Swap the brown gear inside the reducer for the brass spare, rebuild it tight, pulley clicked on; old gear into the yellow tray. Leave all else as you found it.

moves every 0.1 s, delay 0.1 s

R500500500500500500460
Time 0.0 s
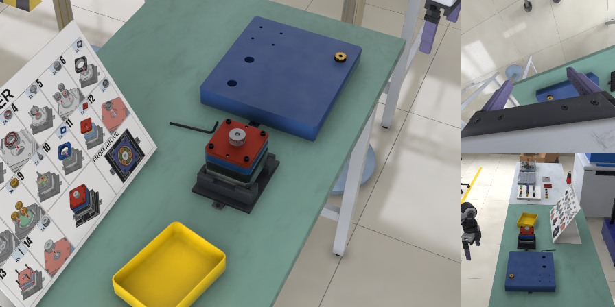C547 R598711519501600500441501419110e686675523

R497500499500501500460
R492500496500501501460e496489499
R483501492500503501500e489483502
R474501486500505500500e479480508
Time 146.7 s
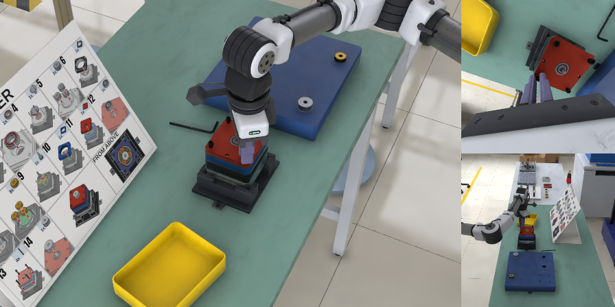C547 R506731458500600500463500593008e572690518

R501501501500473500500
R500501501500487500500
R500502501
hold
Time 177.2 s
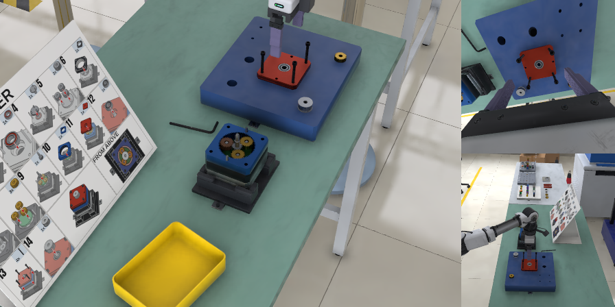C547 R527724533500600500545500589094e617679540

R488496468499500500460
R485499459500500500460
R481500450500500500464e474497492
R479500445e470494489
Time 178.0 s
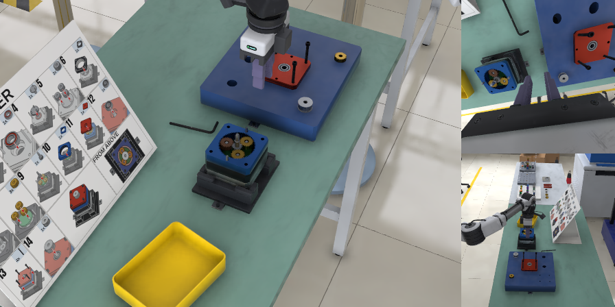C547 R513722495500600500545500589025e598675533

R482500451e468496480
R484500457
R488500466
R491500474
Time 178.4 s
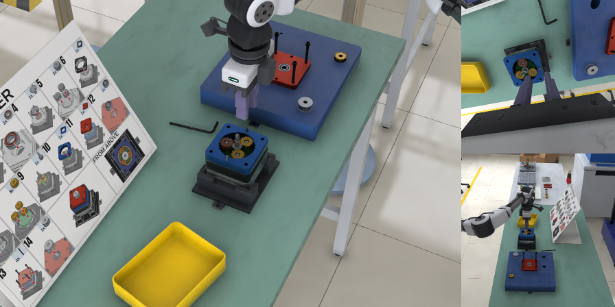C547 R505722474500600500545500589025e582673523

R494500483
R496500489
R498500495
hold
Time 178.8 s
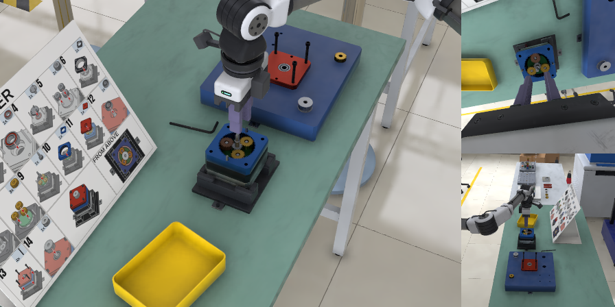C547 R504722469500600500545500589025e578674520

R500500500
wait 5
R496501502
R493502504
R491508505e495503497
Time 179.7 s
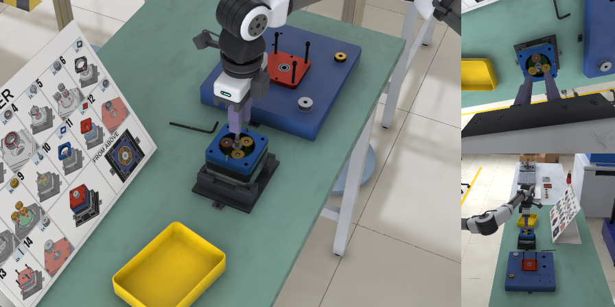C547 R503722469500600500545500589025e578674520

R491514505e496504498
R494518503e497507500
R498519502e499509502
R500519500500500500500e499510502
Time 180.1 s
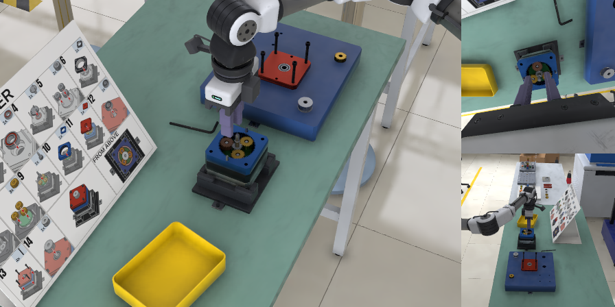C547 R500728471500600500545500589025e576677520

R500517500e500508502
R500514500
R500512500
R500509500
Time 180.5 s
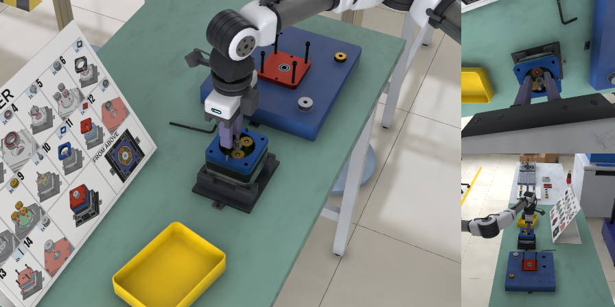C547 R500734471500600500545500589025e576679520

R500507500
R500505500
R500503501
hold
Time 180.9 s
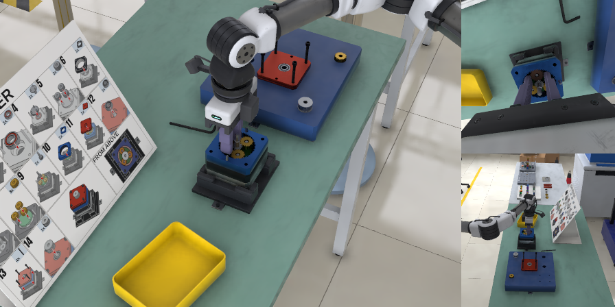C547 R500737471500600500545500589025e576681521

R499500501500500500475
R499500500
hold
hold
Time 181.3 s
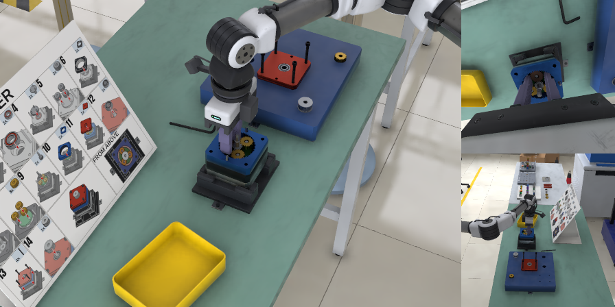C547 R500737471500600500545500589025e576681521

hold
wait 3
R500498500
R500495500
R500489500
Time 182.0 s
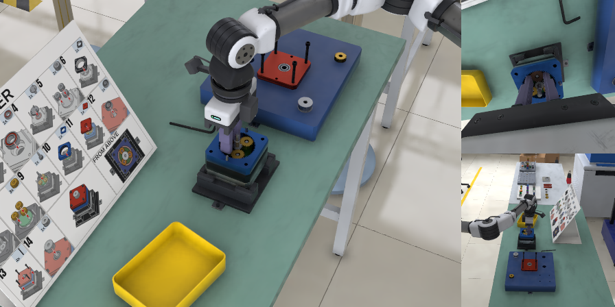C547 R500737471500600500545500589022e576681521

R500483500
R500476500e501486497
R500471499e501483496
R500469498e500483495
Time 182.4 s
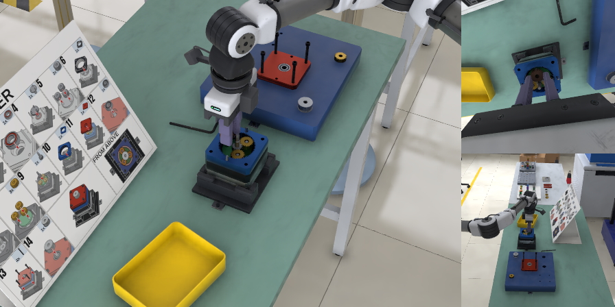C547 R499731471500600500545500589022e576678520

R499470496e497485493
R496478488e492489489
R492487477e486493484
R487495463e478497477
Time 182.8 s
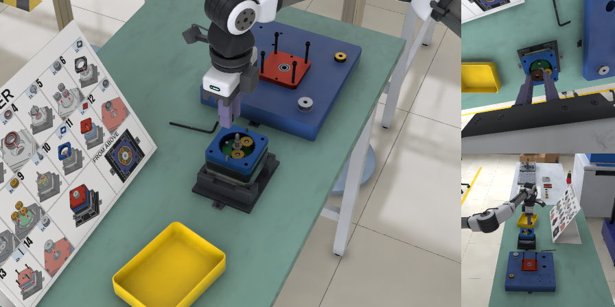C547 R499719469500600500545500589022e575672517

R484500453e473499470
R481506445e469502463
R479513441e468507459
R478523439e467512455
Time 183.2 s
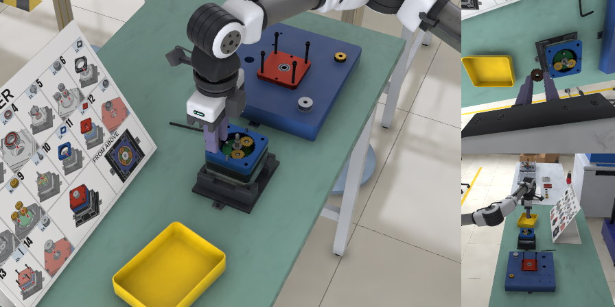C547 R493719451500600500545500589022e564672505

R479532439e470516454
R481537444e475520457
R483535451e480520460
R486529461e485517466
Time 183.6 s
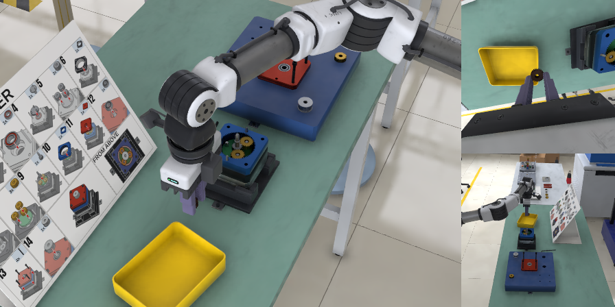C547 R483732424500600500545499589022e550680482

R489523470e489511471
R493516480
R496510488
R498504494
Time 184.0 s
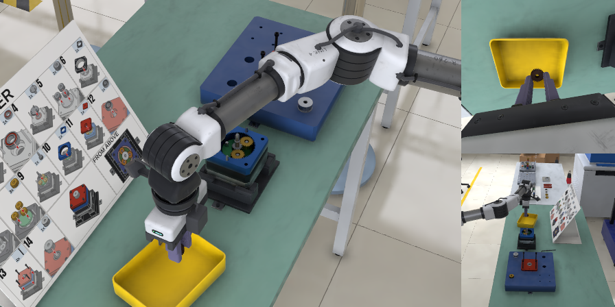C547 R479741412500600500545500589022e546684473

hold
R500500500
hold
R500501501
R500504500
